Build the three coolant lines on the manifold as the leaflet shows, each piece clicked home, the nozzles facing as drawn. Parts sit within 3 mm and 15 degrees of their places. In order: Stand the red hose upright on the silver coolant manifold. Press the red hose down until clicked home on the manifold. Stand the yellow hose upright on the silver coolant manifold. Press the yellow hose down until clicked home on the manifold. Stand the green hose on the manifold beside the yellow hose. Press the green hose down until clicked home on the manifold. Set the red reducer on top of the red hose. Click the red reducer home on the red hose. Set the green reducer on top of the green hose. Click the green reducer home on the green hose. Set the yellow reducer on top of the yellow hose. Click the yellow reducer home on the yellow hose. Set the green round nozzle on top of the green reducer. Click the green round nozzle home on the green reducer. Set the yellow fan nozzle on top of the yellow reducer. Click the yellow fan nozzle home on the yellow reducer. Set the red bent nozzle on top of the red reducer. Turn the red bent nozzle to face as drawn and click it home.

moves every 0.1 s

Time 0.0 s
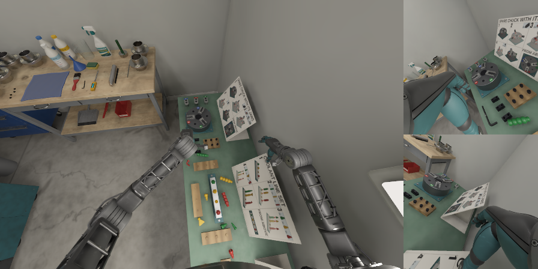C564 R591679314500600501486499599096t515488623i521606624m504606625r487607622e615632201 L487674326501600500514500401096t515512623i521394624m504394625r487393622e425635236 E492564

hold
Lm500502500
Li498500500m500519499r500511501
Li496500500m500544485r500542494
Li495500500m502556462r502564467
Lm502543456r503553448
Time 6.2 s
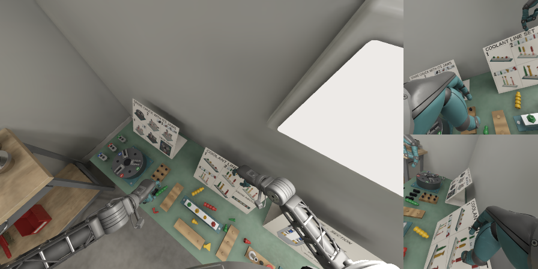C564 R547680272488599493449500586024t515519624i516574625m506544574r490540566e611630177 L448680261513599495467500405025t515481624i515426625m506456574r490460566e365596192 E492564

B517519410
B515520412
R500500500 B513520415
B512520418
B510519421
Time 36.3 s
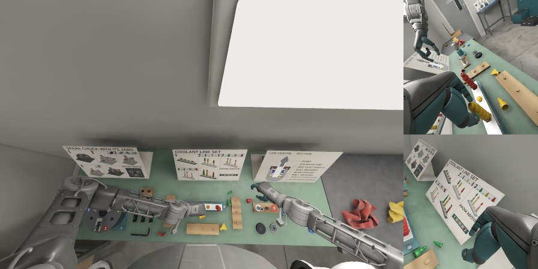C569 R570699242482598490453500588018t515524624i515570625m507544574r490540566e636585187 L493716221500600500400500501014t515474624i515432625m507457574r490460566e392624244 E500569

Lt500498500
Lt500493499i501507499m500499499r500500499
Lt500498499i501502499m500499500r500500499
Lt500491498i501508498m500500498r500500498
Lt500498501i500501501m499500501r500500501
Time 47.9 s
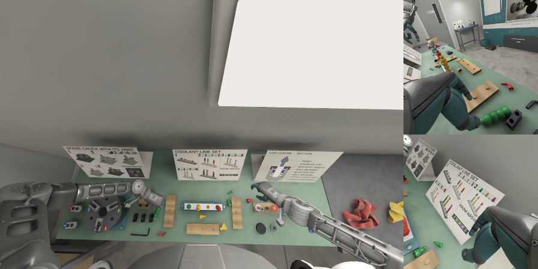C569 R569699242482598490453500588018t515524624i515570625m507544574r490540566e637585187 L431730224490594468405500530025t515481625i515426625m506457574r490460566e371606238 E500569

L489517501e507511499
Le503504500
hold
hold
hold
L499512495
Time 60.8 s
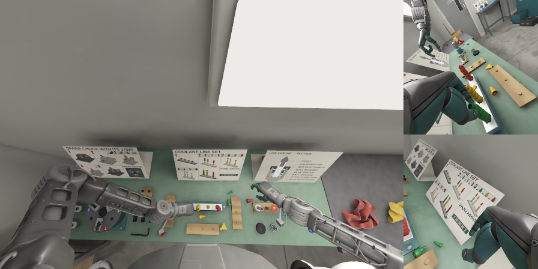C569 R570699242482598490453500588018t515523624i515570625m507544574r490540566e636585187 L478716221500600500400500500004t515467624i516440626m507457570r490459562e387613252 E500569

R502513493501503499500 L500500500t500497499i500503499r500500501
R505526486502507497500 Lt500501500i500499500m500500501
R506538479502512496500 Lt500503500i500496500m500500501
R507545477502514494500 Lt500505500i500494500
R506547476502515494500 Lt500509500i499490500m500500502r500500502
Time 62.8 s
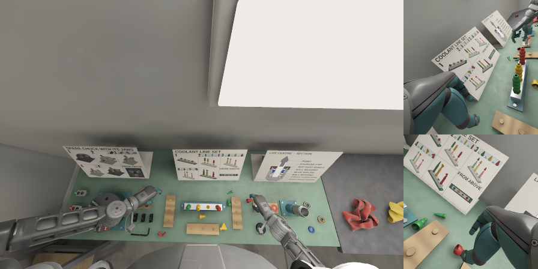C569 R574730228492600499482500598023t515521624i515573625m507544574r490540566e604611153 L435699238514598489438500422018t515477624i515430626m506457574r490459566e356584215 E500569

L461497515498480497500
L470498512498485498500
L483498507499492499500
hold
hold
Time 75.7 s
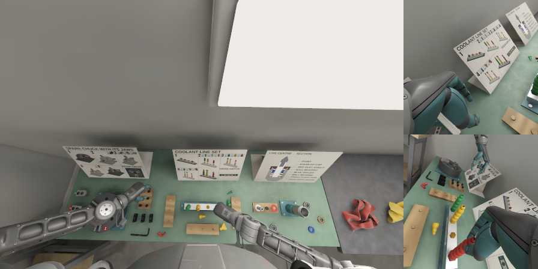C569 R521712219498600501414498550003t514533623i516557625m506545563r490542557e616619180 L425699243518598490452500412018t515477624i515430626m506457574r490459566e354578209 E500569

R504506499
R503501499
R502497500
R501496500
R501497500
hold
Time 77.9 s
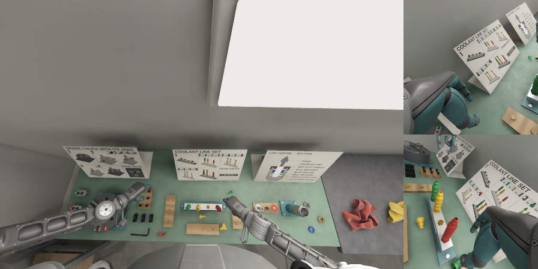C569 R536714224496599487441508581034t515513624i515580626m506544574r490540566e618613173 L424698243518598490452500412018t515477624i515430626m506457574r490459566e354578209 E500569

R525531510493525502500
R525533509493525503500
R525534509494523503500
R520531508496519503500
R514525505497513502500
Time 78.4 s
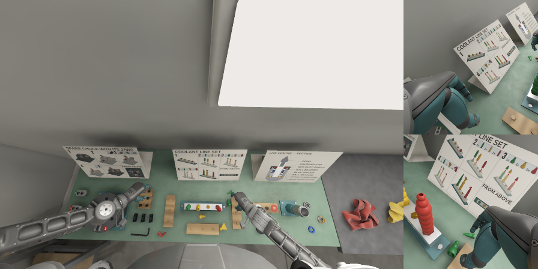C569 R547730229484597481475515596034t515513624i515580626m506544574r490540566e609618167 L424698243518598490452500412018t515477624i515430626m506457574r490459566e354578209 E500569

R507515503499507501500
hold
hold
hold
R500500500
R495505497
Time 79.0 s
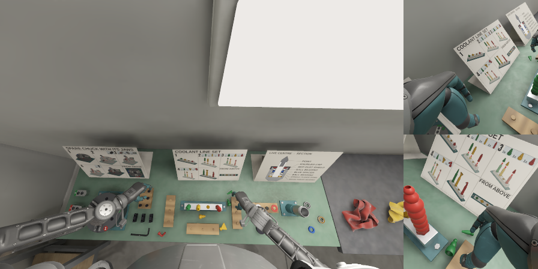C569 R548732229483597481479515597034t515513624i515580626m506544574r490540566e607620166 L424698243518598490452500412018t515477624i515430626m506457574r490459566e354578209 E500569

R486514493e486510498
R481521490
R484522492
R491521495
R496520498
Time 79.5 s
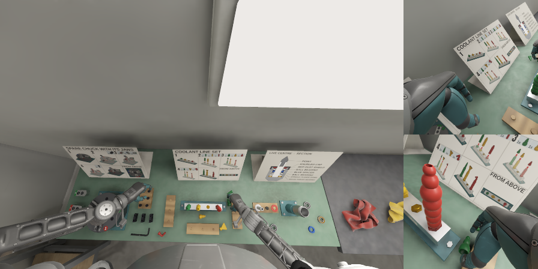C569 R542742226483597481479515597034t515513624i515580626m506544574r490540566e598626165 L424699243518598490452500412018t515477624i515430626m506457574r490459566e354578209 E500569

R498516498
R499508499
R500502500
hold
hold
Rt500512501i500488500
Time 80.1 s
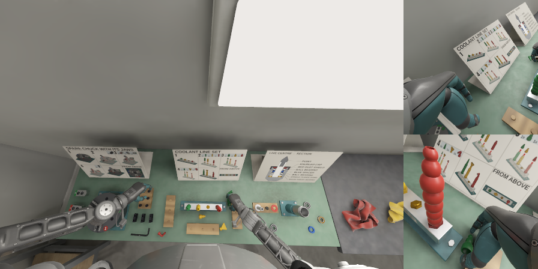C569 R541745226483597482479514597033t515513624i515579625m506544574r490540566e596628165 L424699243518598490452500412018t515477624i515430626m506457574r490459566e354578209 E500569

hold
R501501498t500511500i500488500
Rt500504500
Rt500502499
Rt501506499i501492498m500500499r500500499
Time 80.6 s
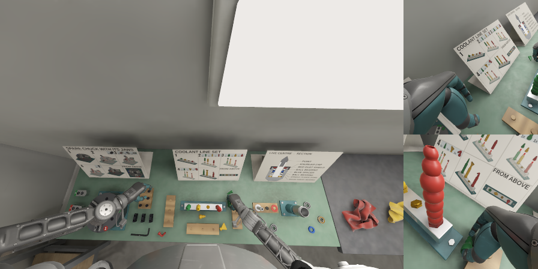C569 R541745225483597481479515597018t515523625i515569626m506544574r490540566e596628165 L424699243518598490452500412018t515477624i515430626m506457574r490459566e354578209 E500569

Rt501510498i502488497m500500497r500500497
Rt501511498
Rt501513497i501487497m500500497r500500497
Ri501488497m500500497r500500497
Rm500500497
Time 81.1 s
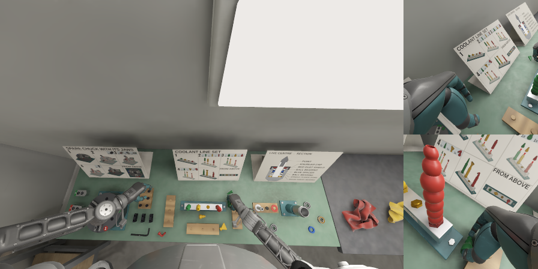C569 R541745225483597481479515597018t515523624i515568625m506544569r490540561e596628166 L424699243518598490452500412018t515477624i515430626m506457574r490459566e354578209 E500569

Rm500500497r500500497
hold
Rm500500497r500501497
hold
R500500502
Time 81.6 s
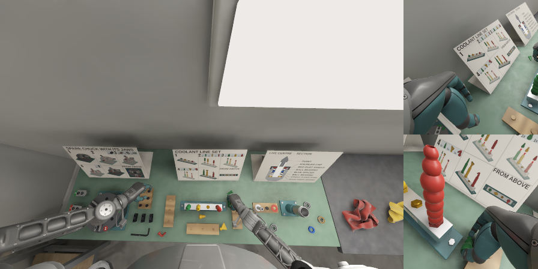C569 R541745225483597481479515597018t515523624i515568625m506544565r490541557e596628166 L424699243518598490452500412018t515477624i515430626m506457574r490459566e354578209 E500569

R497498508m500501497r500501499
R493497516
R489497522
R488499523r499501499
R487500522499500500500
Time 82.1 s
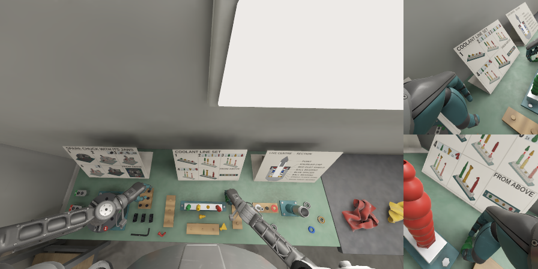C569 R537745234483597481479515597018t514523624i515568625m507545563r490542556e596631170 L424699243518598490452500412018t515477624i515430626m506457574r490459566e354578209 E500569

R487501522
R488501521
R489502517
R493502509
hold
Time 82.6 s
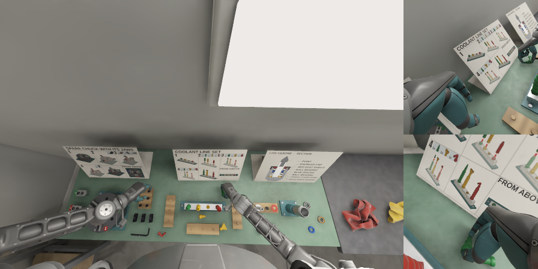C569 R532745242483597480479516596018t514523624i515568625m507545563r489543556e593636177 L424699243518598490452500412018t515477624i515430626m506457574r490459566e354578209 E500569

hold
R501500500
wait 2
Rt501510498i501491498
Rt500503499i500497499
Rt500499500i500501500
Rt500497500i500503500
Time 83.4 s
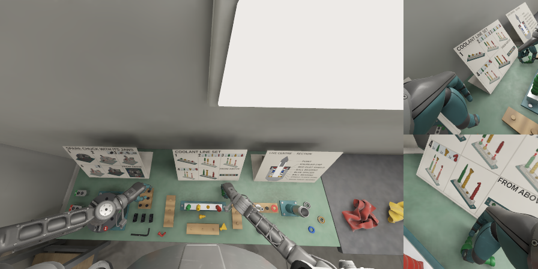C569 R533745242483597481479516596019t514522624i515569625m507545563r489543556e593636177 L424699243518598490452500412018t515477624i515430626m506457574r490459566e354578209 E500569

Rt500495500i500505500
R500497500t500489500i500511500m500499505r500498504
R500487500t500493500i500508500m500499506r501498506
R500476500m500500506r501497507
R500471500t501500500m500500506r501499506
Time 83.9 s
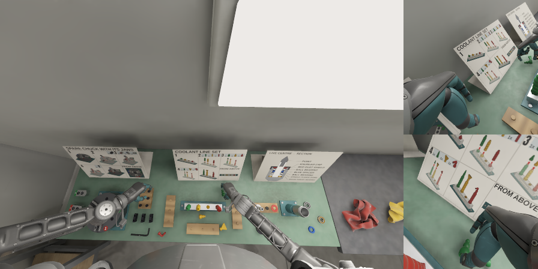C569 R533739242483597481479516596033t514514624i515579626m507544569r490540562e595634176 L424699243518598490452500412018t515477624i515430626m506457574r490459566e354578209 E500569

R500473500t501501500m500500505r500500504
R500484500m500499504
R500494500
Rm500500501r500500501
hold
hold
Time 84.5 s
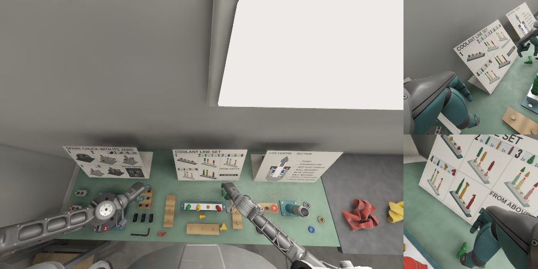C569 R533733242483597481479516596032t515515624i515579626m506544574r490540566e599631174 L424699243518598490452500412018t515477624i515430626m506457574r490459566e354578209 E500569

R499499502500493501500t500505500i500495500
R498498504501484502500
R499497507502477502500t500505500i500495500
R498497506501474503500t500504500i500495500
R498498506501472504500t500501500i500497500
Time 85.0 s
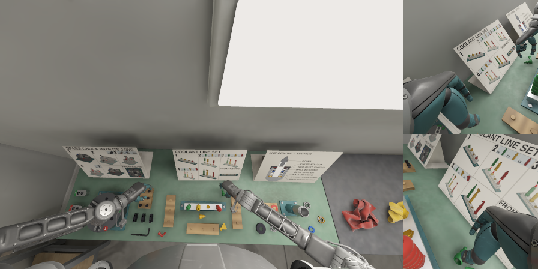C569 R531732244487596477449513585023t515520624i515572626m507544574r490540566e609630189 L424699243518598490452500412018t515477624i515430626m506457574r490459566e354578209 E500569

R499498506501472504500t500506499i501493499m500500499r500500499
R499498505500472504500t500502500i500497500m499500500r500501500
R498498504499473504500i499500500m500500501r500500501
R499498506499474504500i500502500m500500501r500500501e505485562
R499499504499475504500i500502500e498487553
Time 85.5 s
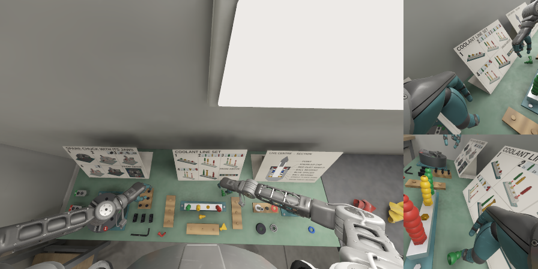C569 R532731246492596473416508553019t515523624i515570625m506544574r490540567e617623219 L425699243518598490452500412018t515477624i515430626m506457574r490459566e354578209 E500569

R498499504499475503500e493491543
R497499505499475503500e490496531
R497499505498474504500e488502520
R496499504497473504500e486506515
R496500505498473504500e483508515
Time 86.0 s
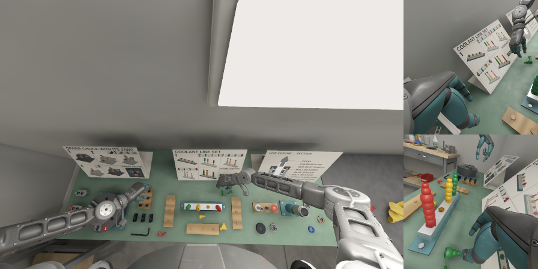C569 R531731248500595469401504511020t515523624i515571625m506544574r490540567e612622234 L424699243518598490452500412018t515477624i515430626m506457574r490459566e354578209 E500569

R496502505498473504500
R498504503497474503500
R498505503498479502500
R499504501499486501500
R500503500499493500500
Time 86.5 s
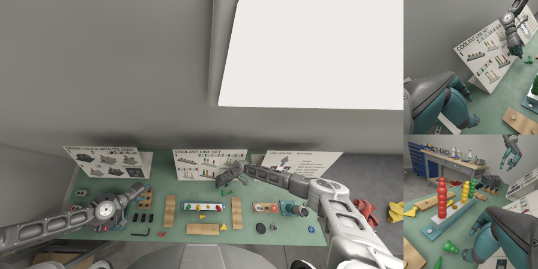C569 R530733249508594467403500476020t515523624i515571625m506544574r490540567e603626241 L424699243518598490452500412018t515477624i515430626m506457574r490459566e354578209 E500569

hold
hold
hold
R504506491
R507513484500501500500
R508519479500501500500
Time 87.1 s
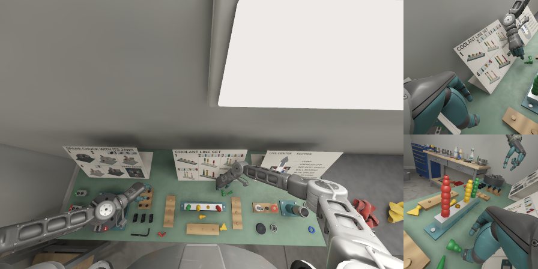C569 R532736247509594467403500476020t515523624i515571625m506544574r490540567e602627239 L424699243518598490452500412018t515477624i515430626m506457574r490459566e354578209 E500569

R507520482
R504519488501501500500
R503517491500501500500
R501516496
R501514498
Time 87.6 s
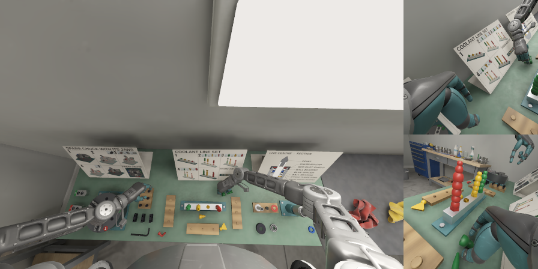C569 R534745241508594466403500477020t515523624i515571625m506544574r490540567e599631235 L424699243518598490452500412018t515477624i515430626m506457574r490459566e354578209 E500569

R500509499
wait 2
Rt498500500
hold
R501502498t499505500i500495500
R501499499e503498502
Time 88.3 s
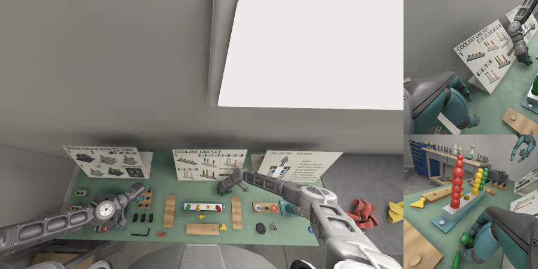C569 R534746241508594467403500477020t516522624i515571625m506544574r490540567e598632235 L425699243518598490452500412018t515477624i515430626m506457574r490459566e354578209 E500569

R501498499e503497503
Rt499505500i500495500
Rt500504500i500495500
Rt500504500i500495500
Rt500504500i500495500
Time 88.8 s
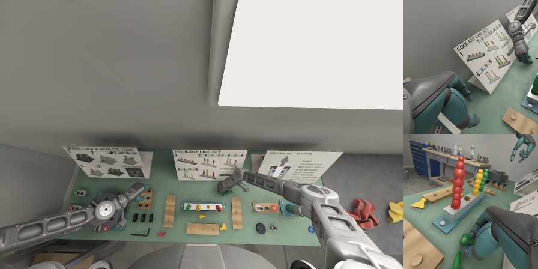C569 R534746241508594467403500477008t515530624i516562626m506544574r490540567e598631236 L424698243518598490452500412018t515477624i515430626m506457574r490459566e354578209 E500569

Rt499504500i500495500
Rt499502500
Rt500505498i501494498m500500499r500500499
R500500500t501510497i502490496m500500497r500500497e501504491
Rt501513495i502488495e500508482
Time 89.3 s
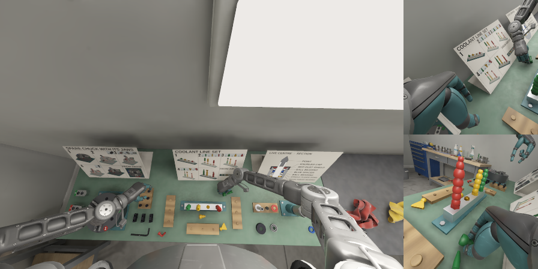C569 R534746241508594467403500477005t515531624i516559625m506544573r490540566e598632235 L424698243518598490452500412018t515477624i515430626m506457574r490459566e354578209 E500569

Rm500500497r500500497e499510476
Rt502514496i502488496m500500497r500500497e497510476
Rm500500497r500500497e495510476
Rt501508498i501493498m500500497r500500497e494510476
Rt501507498m500500497r500500497e492510476
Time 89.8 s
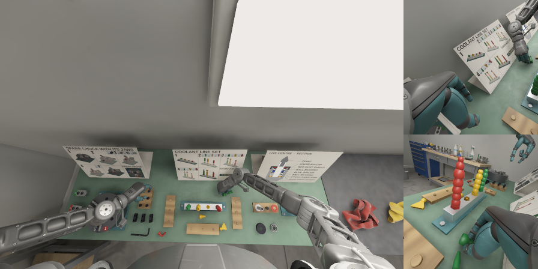C569 R534746240508594466403500477004t515533624i516559625m507544569r490540561e597637223 L424698243518598490452500412018t515477624i515430626m506457574r490459566e354578209 E500569

Rm500500497e490510476
Rm500500497r500501498e488510477
Re486509477
Rm500501498r500501498e485509478
Re483509478
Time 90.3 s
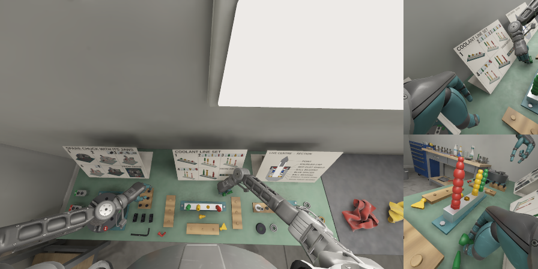C569 R534746240508594466403500477005t515532624i516559625m507544565r490541558e590642212 L424698243518598490452500412018t515477624i515430626m506457574r490459566e354578209 E500569

Re481509479
Rr500501500e478508480
Re476507481
Re475506483
Re473506484
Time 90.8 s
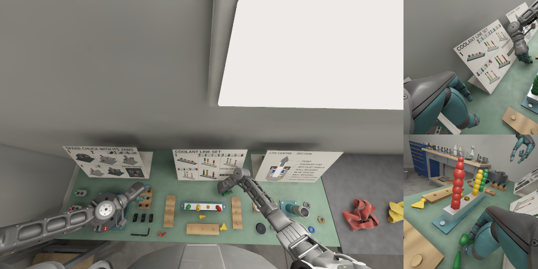C569 R534746240508594466403500477005t515532624i516559625m507545564r490542557e579646202 L424698243518598490452500412018t515477624i515430626m506457574r490459566e354578209 E500569

Re472505486
R499492499
R496478498e505497485
R491465496504501500500e515493475
R482458492509502502500
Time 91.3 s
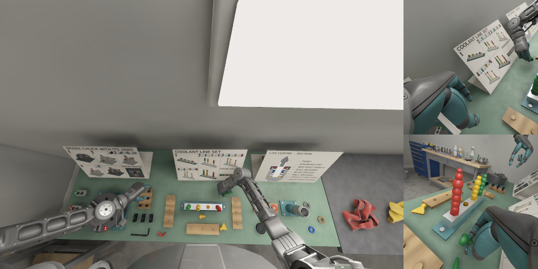C569 R532738240508595468403501477005t515532624i516559625m507545564r490542557e575646193 L425698243518598490452500412018t515477624i515430626m506457574r490459566e354578209 E500569

R475459487516502504500t501508498i501492497m500500499r500501499
R474464486522503505500t502510498i502490497
R475470485525503506500t502512497i502488496
R476474486527504506500t502514496i502487496
R476478487527504506500t501515495i502485495e499474450
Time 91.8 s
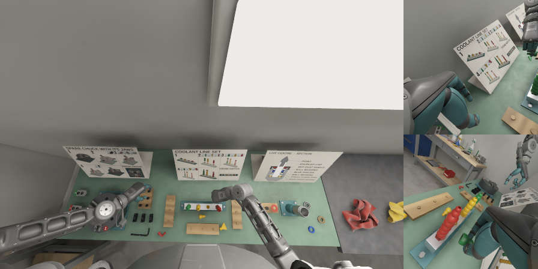C569 R519721235499600504402500482005t516532624i516559625m507545563r490543556e580637168 L424699243518598490452500412018t515477624i515430626m506457574r490459566e354578209 E500569

R477481487527504505500t502516495i503484494e497472454
R477483487527503505500e497472461
R477484488527503504500t501515495i502485494m500500499e500473468
R476486488527504504500t501513496i501487495
R476487488528504504500t502515495i502486495
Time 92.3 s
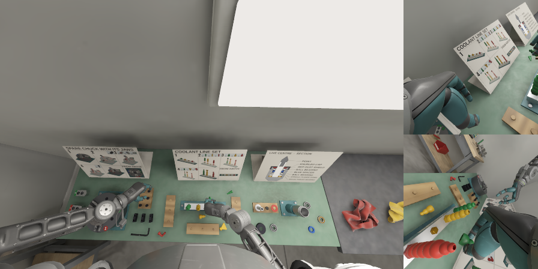C569 R507712230493587549401499488004t516533624i516559625m507545563r490543556e579624150 L424699243518598490452500412018t515477624i515430626m506457574r490459566e354578209 E500569

R476489488528504503500t501513496i502487496
R476490488527504503500t502515495i503486495
R474491488527504503500t501513496i502487495
R474492488528504503500t501508498i501492497e507514518
R472494488528504502500t501507498e495518518
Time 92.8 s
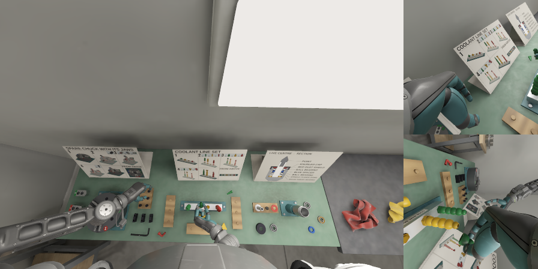C569 R495706225494555583400498494004t516533624i516559625m507545562r490543556e584624152 L425699243518598490452500412018t515477624i515430626m506457574r490459566e354578209 E500569

R471495488528504502500i501493498m500500501e482521516
R469498489527504502500e469522514
R467503488526504501500e459523516
R471509490521504501500e457522518
R479516493514502501500i502491497
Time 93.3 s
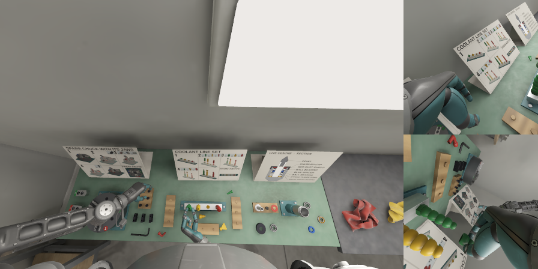C569 R479705220499513599400497500005t516532624i516560625m507545563r490543556e569634160 L424699243518598490452500412018t515477624i515430626m506457574r490459566e354578209 E500569

R490515496507501500500t501509498i502490497
Rt501511497i502489496
R499502499t501512497i501487496
Rt501512496
hold
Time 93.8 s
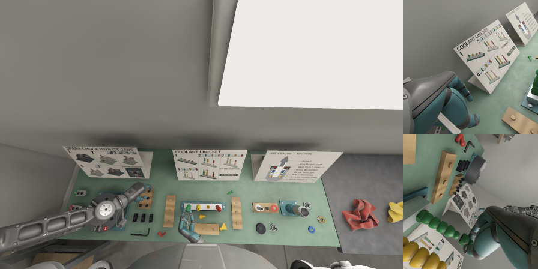C569 R477708219500507600400497500004t516533624i516559625m507545563r490543556e563637163 L424698243518598490452500412018t515477624i515430626m506457574r490459566e354578209 E500569

R500501500t501510497i502490497m500500499
R501506500t500507498i501493497
R501510501m499500500
R500511501m500500501
R499510500t501507498i501492498
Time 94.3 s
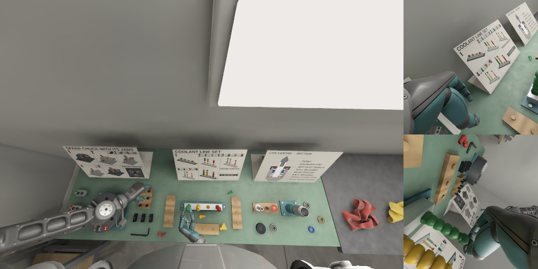C569 R477711219500507600400497500005t516532624i516560625m506545563r490543556e561638165 L424698243518598490452500412018t515477624i515430626m506457574r490459566e354578209 E500569

R500506499
hold
hold
hold
R500501500t502509498i502489497e494497494
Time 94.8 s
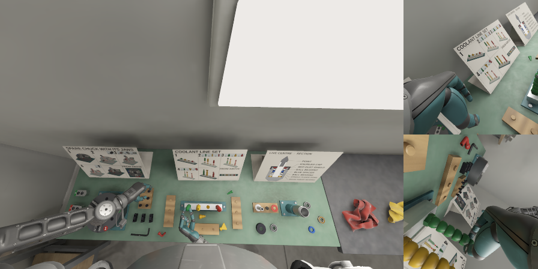C569 R477713219500507600400497500005t515533624i516560626m507545563r490543556e560639166 L424698243518598490452500412018t515477624i515430626m506457574r490459566e354578209 E500569

Rt502511497i502487496e489493488
Rt502512496i502486495m500500499e486491485
Rt503515495i503485494e485491486
Rt503516495i503483494e484491487
Re483491488
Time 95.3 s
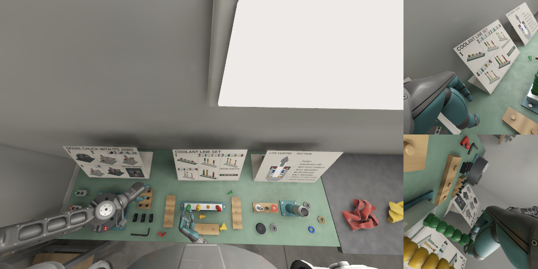C569 R477713219500507600400497500004t515533624i516559625m507545562r490543556e553635160 L424699243518598490452500412018t515477624i515430626m506457574r490459566e354578209 E500569

Rt502510497i501489496e484491489
R501501500t500502499i500497499
Rt500498500i500502500e493496496
Rt500497500i500504500
R501500500498500500500t501494500i500507499m500500501r500499501
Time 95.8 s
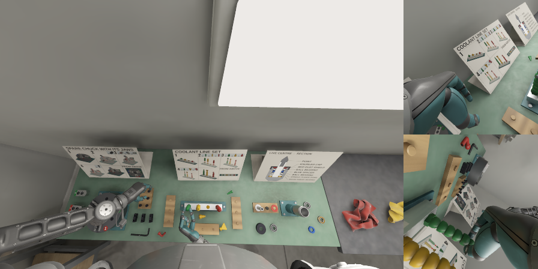C569 R477713219500507600400497500007t514531624i515562626m507545562r490543556e548632157 L424698243518598490452500412018t515477624i515430626m506457574r490459566e354578209 E500569

R501499500492500500500t501493500i500507499m500498504r500498505
R501497500485500500500t501496500m500499507r500499505
R500495500479500500500i500502500r500499505
R500495501475499499500m499500506r500499505
R500495502474499499500m499500505r500499504
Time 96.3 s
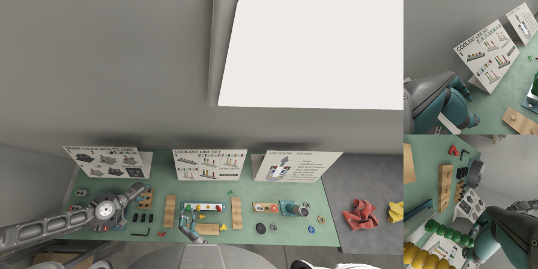C569 R477712219500534594400498501016t515526624i515569625m507544570r490541562e553625148 L424698243518598490452500412018t515477624i515430626m506457574r490459566e354578209 E500569

R500495502473499500500m500500502r500499503
R499495503473500500500m500500502
R500495503473500500500m500500502
R500496503474500500500r500500501
R500496503474499500500
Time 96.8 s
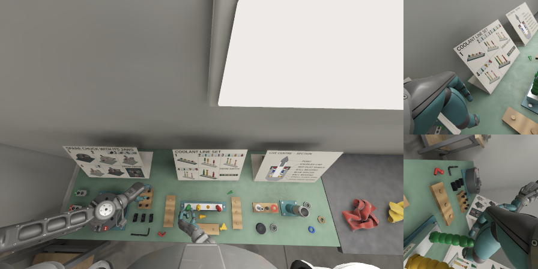C569 R477712219499572570400498501015t515526624i516569625m506543574r490540565e557620143 L424698243518598490452500412018t515477624i515430626m506457574r490459566e354578209 E500569

R499496504474499499500
R499497504473499499500e500512511
R500498505473500500500e505520519
R501498505473500500500e511526527
R500498504474500500500e511529533
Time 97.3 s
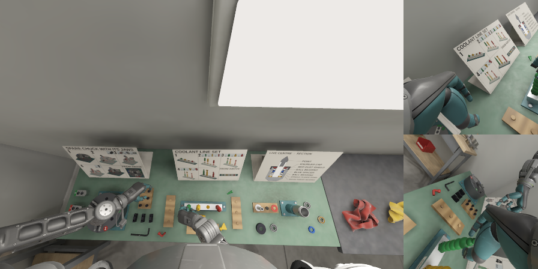C569 R477711220499595531400499501015t515526624i516569625m506543574r490540566e559627150 L425698243518598490452500412018t515477624i515430626m506457574r490459566e354578209 E500569

R500499504475499499500e512528536
R500500503480499499500e510524534
R500500503485500500500e509517527
R500500500492500500500
hold
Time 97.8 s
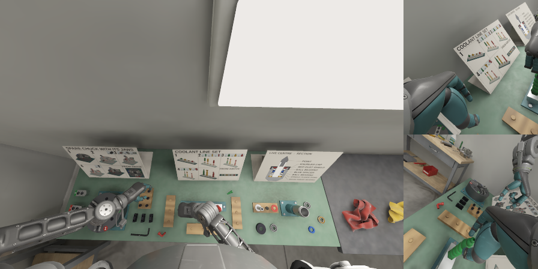C569 R477711220500600501400500501015t515526624i516569625m506543574r490540566e563637164 L424698243518598490452500412018t515477624i515430626m506457574r490459566e354578209 E500569

hold
hold
Rt500501501
Rt500503501i500497501
Rt500504500
Rt500506500i500496500
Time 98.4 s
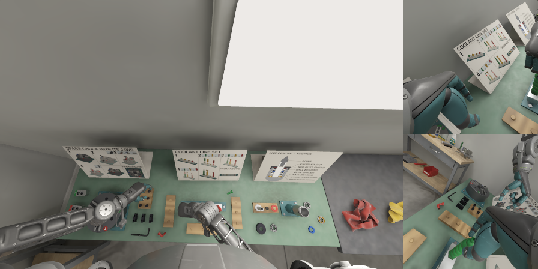C569 R477711220500600500400500500012t515528625i516567626m506543574r490540566e563637164 L424698243518598490452500412018t515477624i515430626m506457574r490459566e354578209 E500569

Rt500505500i500494500
Rt500504500i500494500
Rt500505500i500495500
Rt499505500i500494500
Rt500509497i501491497m500500499r500500499
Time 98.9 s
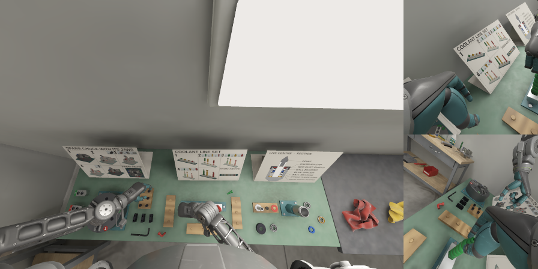C569 R477711220500600500400500500004t515533625i515562626m506543574r490540566e563637164 L424698243518598490452500412018t515477624i515430626m506457574r490459566e354578209 E500569

Rt502519493i504479492m500500497r500500497
Rt504529486i506470485
Rt503530486m500500497r500500497
Rt503530486i504470485m500500497r500500497
Rt503525490i504474488m500500497
